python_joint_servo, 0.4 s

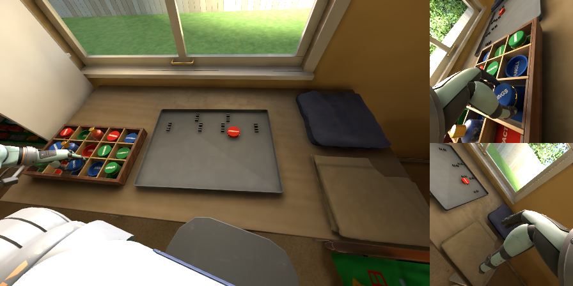R joints 87 147 -61 137 149 -66 9, 297 -362 342, -1 0 -100, 92 39 -1, 81, tips 13 -10 103, 18 89 104, 3 90 105. L joints -33 62 40 73 138 -89 -57, 207 658 45, 0 0 -100, -84 54 0, 29, tips 13 -10 105, 13 -66 106, 5 -37 53. Torso joints 201. Camera 155 27 549, 51 22 -83, 32 -95 -6
right.servo_j([1.527, 2.563, -1.067, 2.399, 2.607, -1.155, 0.163])
right.gripper.move(0.081)
right.move_thumb(0.013, -0.010, 0.103)
right.move_index(0.018, 0.089, 0.104)
right.move_middle(0.003, 0.090, 0.105)
left.servo_j([-0.583, 1.081, 0.703, 1.283, 2.414, -1.553, -0.990])
left.gripper.move(0.029)
left.move_thumb(0.013, -0.010, 0.105)
left.move_index(0.013, -0.066, 0.106)
left.move_middle(0.005, -0.037, 0.053)
torso.move(0.201)

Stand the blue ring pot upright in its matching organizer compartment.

left.servo_j([-0.570, 1.074, 0.692, 1.273, 2.403, -1.549, -1.001])
left.gripper.move(0.033)
left.move_thumb(0.013, -0.007, 0.105)
left.move_index(0.013, -0.069, 0.106)
